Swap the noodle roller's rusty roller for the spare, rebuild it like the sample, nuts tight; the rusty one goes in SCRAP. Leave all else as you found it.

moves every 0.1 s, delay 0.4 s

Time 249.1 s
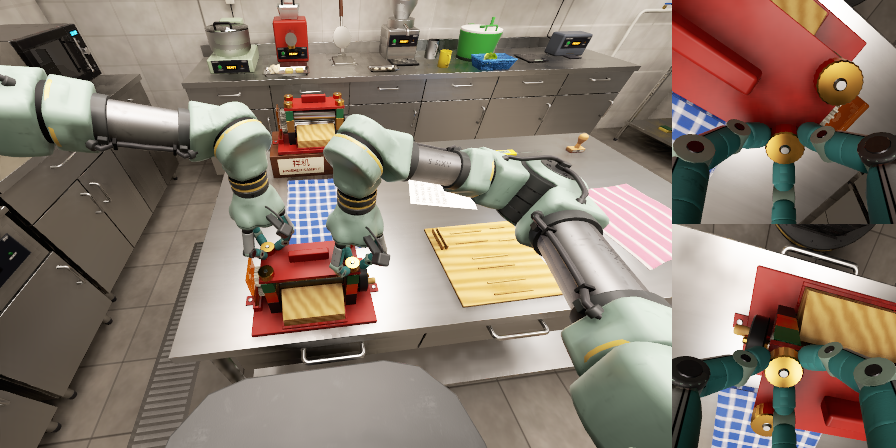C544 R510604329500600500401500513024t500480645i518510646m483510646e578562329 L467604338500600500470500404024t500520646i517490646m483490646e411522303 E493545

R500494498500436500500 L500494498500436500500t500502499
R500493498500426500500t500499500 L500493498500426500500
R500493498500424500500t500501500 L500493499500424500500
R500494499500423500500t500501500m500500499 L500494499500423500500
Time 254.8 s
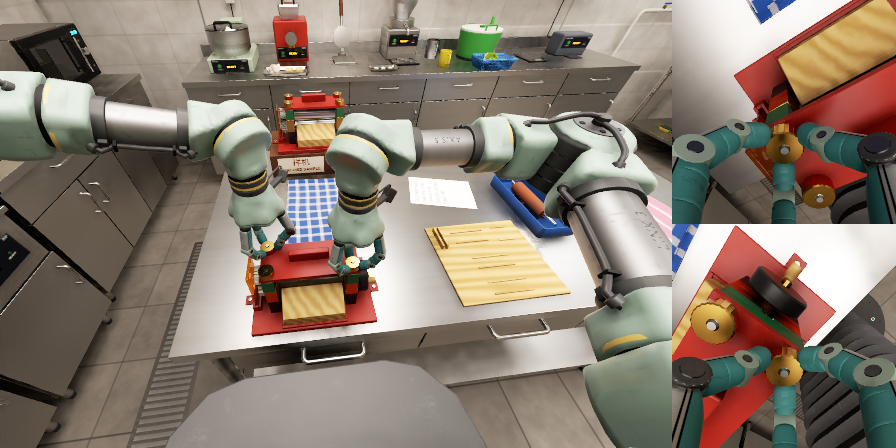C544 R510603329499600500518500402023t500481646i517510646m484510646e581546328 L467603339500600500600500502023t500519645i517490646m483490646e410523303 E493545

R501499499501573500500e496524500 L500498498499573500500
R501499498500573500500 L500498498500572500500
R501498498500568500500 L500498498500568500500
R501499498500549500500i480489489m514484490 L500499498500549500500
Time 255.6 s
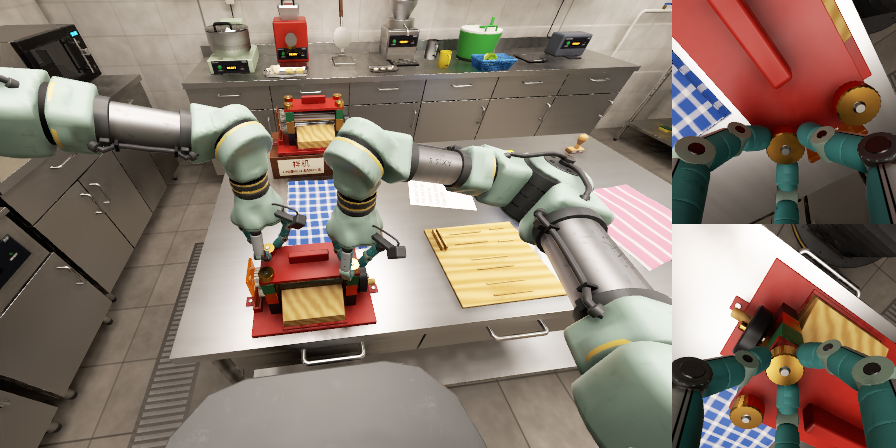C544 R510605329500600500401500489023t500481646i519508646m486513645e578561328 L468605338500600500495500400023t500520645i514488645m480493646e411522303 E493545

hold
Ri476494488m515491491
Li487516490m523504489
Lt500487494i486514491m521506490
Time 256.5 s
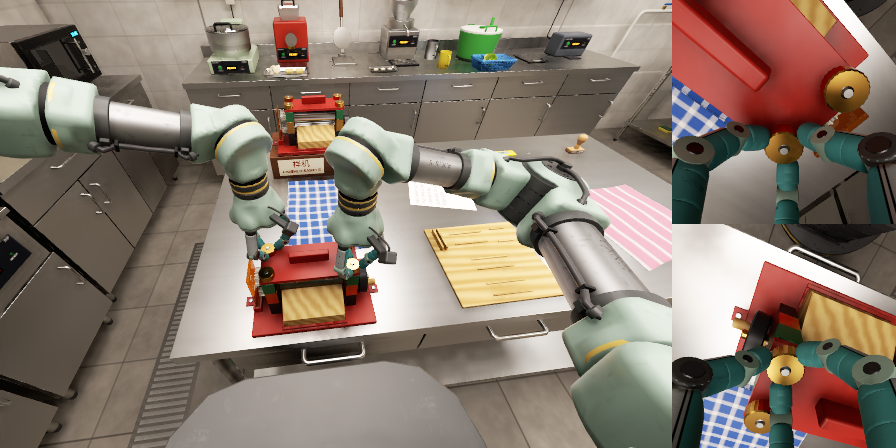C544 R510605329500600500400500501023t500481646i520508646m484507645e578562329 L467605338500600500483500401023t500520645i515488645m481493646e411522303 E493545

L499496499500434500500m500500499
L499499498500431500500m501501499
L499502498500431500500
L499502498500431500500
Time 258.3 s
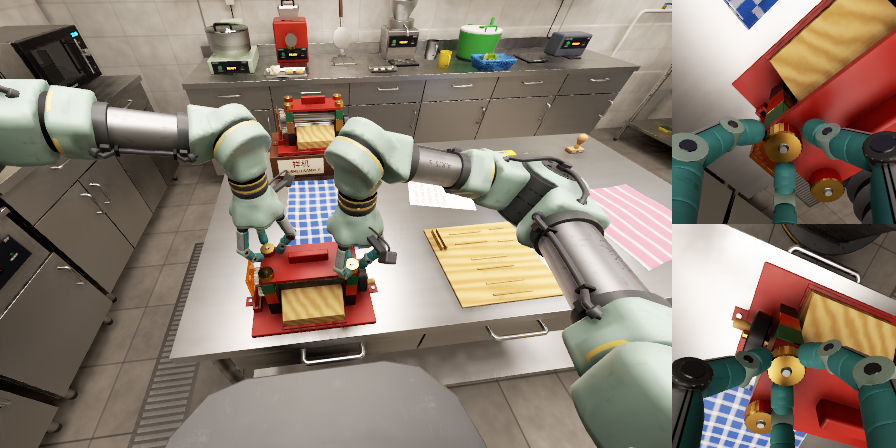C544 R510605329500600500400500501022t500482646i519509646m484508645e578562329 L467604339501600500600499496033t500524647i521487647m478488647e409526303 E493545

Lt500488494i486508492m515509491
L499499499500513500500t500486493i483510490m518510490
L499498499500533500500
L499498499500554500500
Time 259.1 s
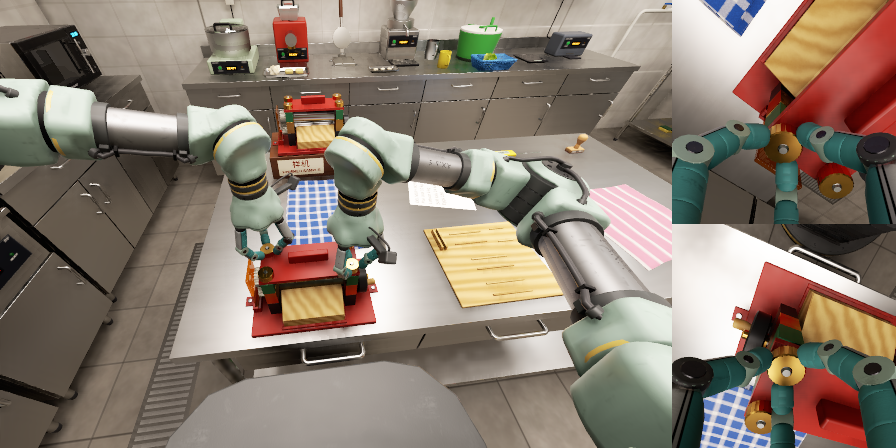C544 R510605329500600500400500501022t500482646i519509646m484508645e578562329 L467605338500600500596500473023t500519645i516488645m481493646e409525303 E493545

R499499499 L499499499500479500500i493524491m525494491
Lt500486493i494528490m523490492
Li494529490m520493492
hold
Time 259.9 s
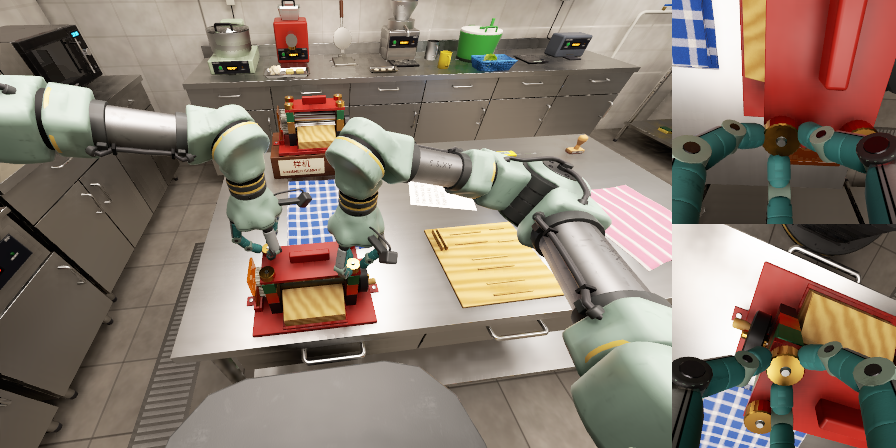C544 R511605330500600500400500501023t500481646i518510646m483507645e579562329 L466605338500600499569499427022t500520646i519487646m492488643e409524303 E493545

hold
Lm504507497
hold
Rt501510496i483493492m513496494 Lt500488494i485514491m503505498
R500499499500501500500t500503499i493498498m505499499 L507499501501500499500t500496499i496506498m501502500
Rt500499500i500501500m499500500 L507499502501501499500t500501500i501500500m499500500
R501499498t500498500i501502500m498501500 L507500502t500502500i503500500m499499500
R501496498500501500500t500497500i502502500m497502500 L506497501500500500500t500503499i504499500m500500498
R501481497t500496500i503502500m496502500 L504482499t500504499i505498500m500500498
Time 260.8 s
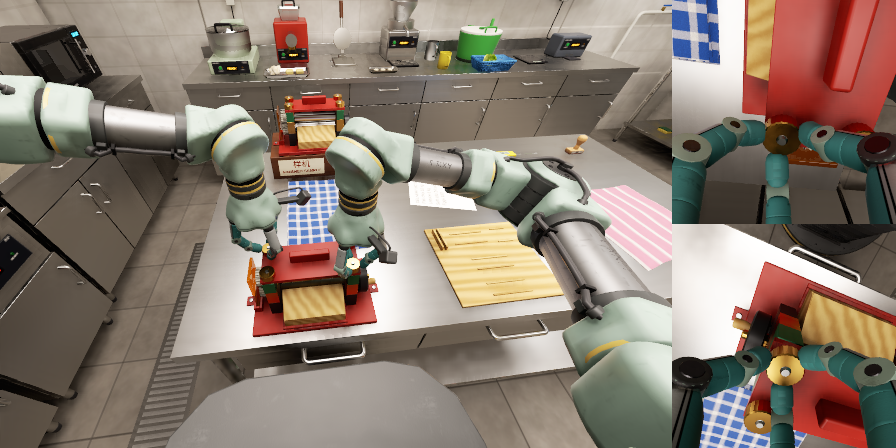C544 R511605330500600500400500501023t500481646i518510646m484508645e579562329 L466605338500600499570499429022t500521646i519488646m492489643e409524303 E493545

R502464498500499500500t500494500i505503500m494505501 L502465498500498500500t500505500m493499499
R508450498500490501500t500495500 L496450495500490500500m491499500
R516448497500479500500t500496500 L489448490500479500500t500503501m490499502
R527458497500463500500i501501500m498502500 L479458485500464500500m494500502
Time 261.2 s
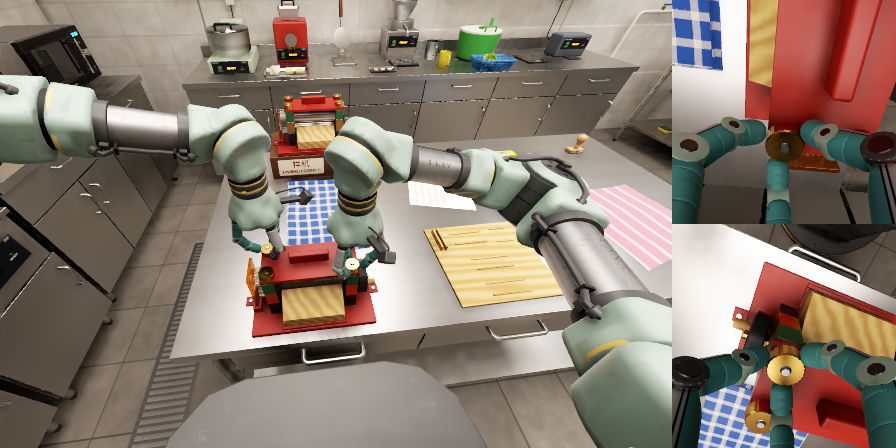C544 R510605330500600500400500502028t500478646i520511647m481509645e578562329 L467605339501600500570500428029t500523646i521487646m485486646e410524303 E493545

R536471497500451500500 L472472480500452500500i501500500
R543482498500442500500m499501500 L466483477499442500500
R546486498500437500500 L464487476499438500500
R547487497500435500500 L463489475499436501500
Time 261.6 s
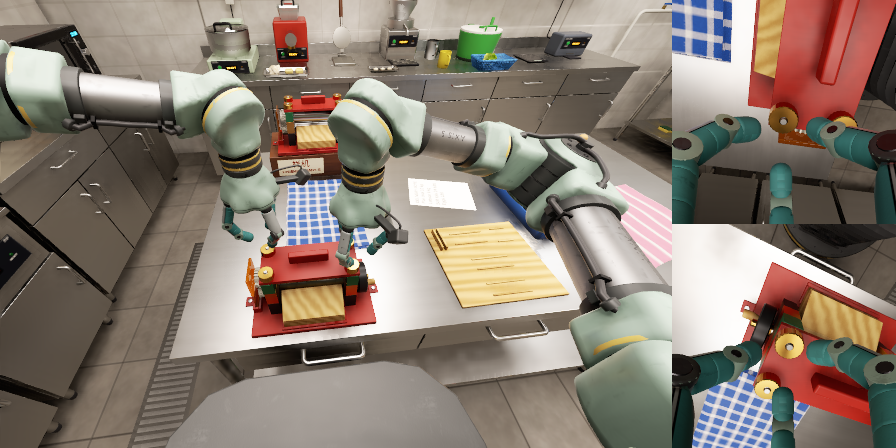C544 R512592329500600500400500493040t500472646i525514647m476513646e580552329 L466592338501600500576500435040t500528646i524486646m477485645e409517299 E493545

R547487497500434500500 L463489475500435501500
R547487496500434500500 L463489474500435501500e470497470
R548487497500434500500 L463488474500435501500
R547487497500434499500 L462489474500435501500
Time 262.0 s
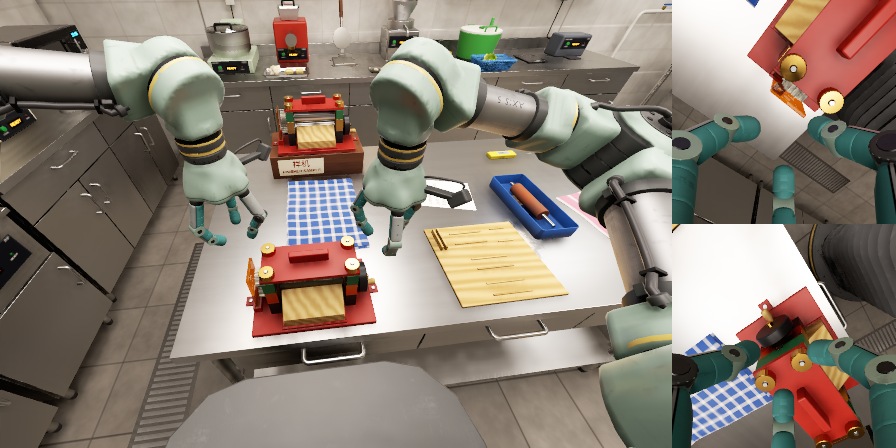C544 R525584329500600500422500438042t500471646i525514647m475514646e593541324 L456584331501600500599499489042t500529647i525486646m475485646e399513291 E493545

R546487497500435499500 L463489475500435500500
R540489497500443500500 L463489475500435500500
R533491497500453500500 L464489476499437500500
R521494498500470500500 L468490478499444501500
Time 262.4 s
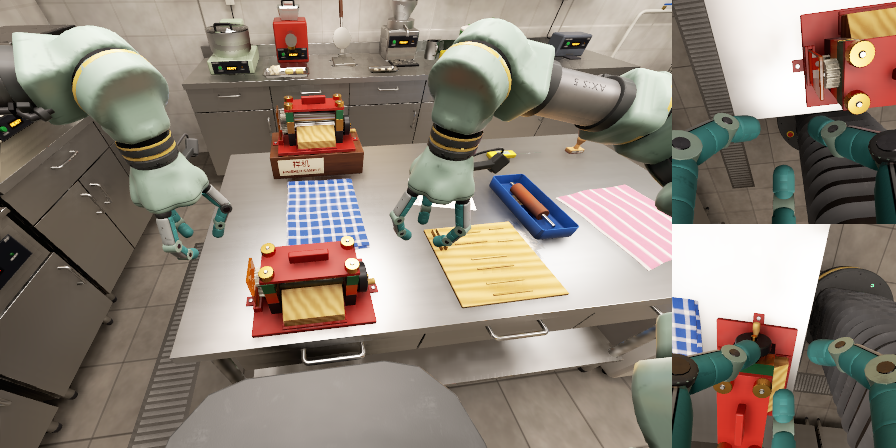C544 R541580329499600500486500401042t500471646i525514647m475514646e609534314 L444581323500600500581500559042t500529647i525486646m475485646e388512280 E493545

L474492482499455501500
L484495489500471501500
L492497494
hold
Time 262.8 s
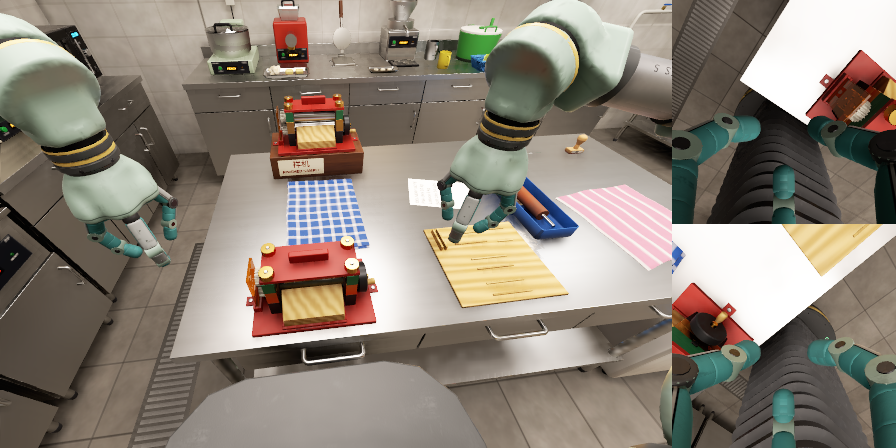C544 R555576329500600500550500414042t500471646i525514647m475514646e620531304 L431577315500600501519499598042t500529647i525486646m475485646e378514269 E493545

hold
hold
hold
hold
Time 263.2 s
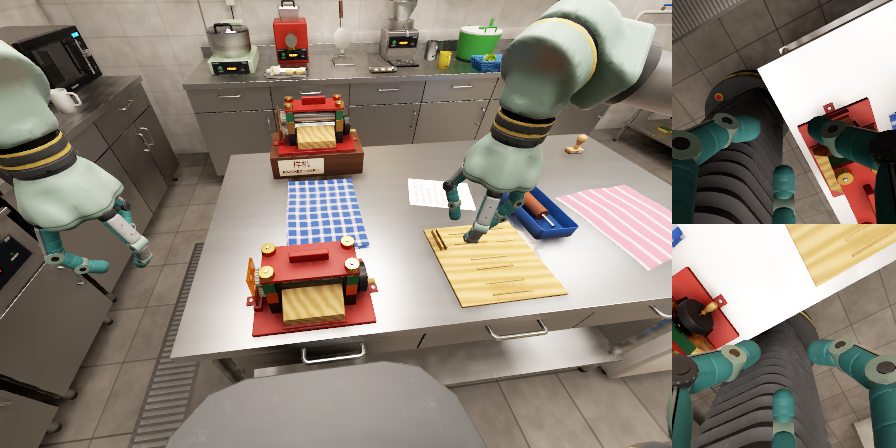C544 R558576329500600500562500421042t500471646i525514647m475514646e621530302 L425576311499600500478500597042t500529647i525486646m475485646e374516262 E493545

hold
hold
hold
hold
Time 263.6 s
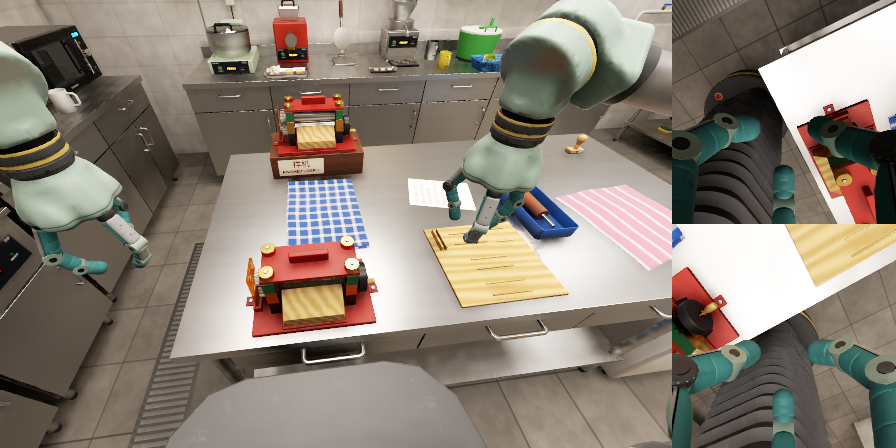C544 R558576329500600500562500421042t500471646i525514647m475514646e621530302 L425576310499600500477500597042t500529647i525486646m475485646e374516262 E493545

hold
hold
hold
hold
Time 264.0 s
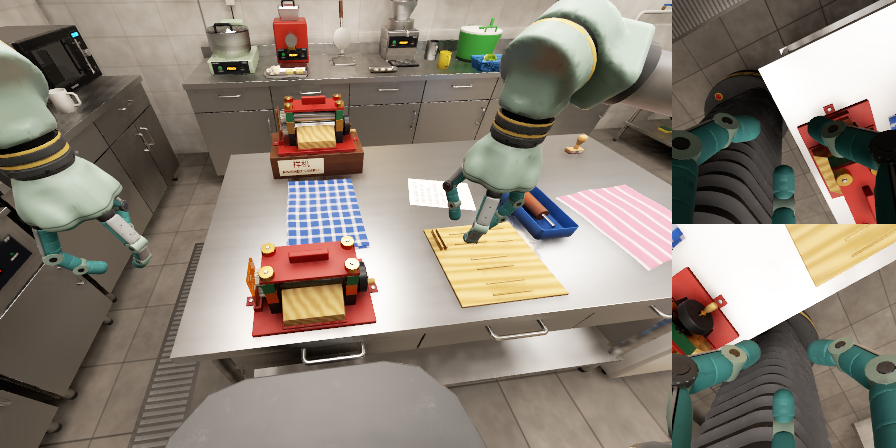C544 R558576329500600500562500421042t500471646i525514647m475514646e621530302 L425576310499600500478500597042t500529647i525486646m475485646e374516262 E493545

hold
hold
hold
hold
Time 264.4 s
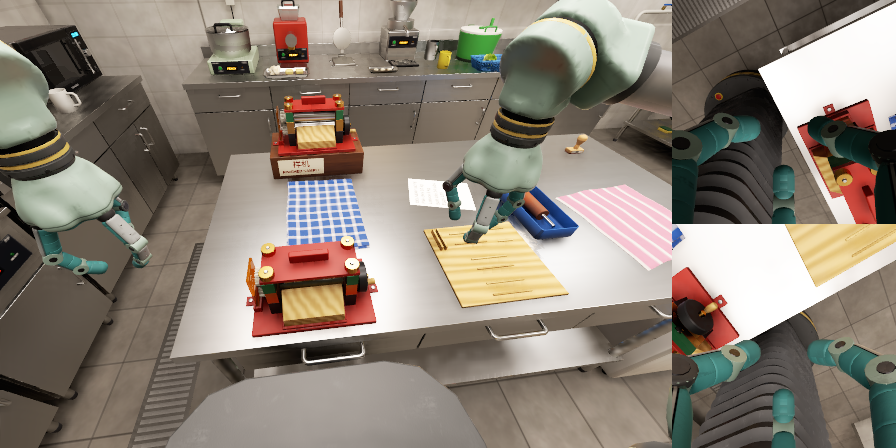C544 R558576329500600500562500421042t500471646i525514647m475514646e621530302 L425576310499600500478500597042t500529647i525486646m475485646e374516262 E493545

done
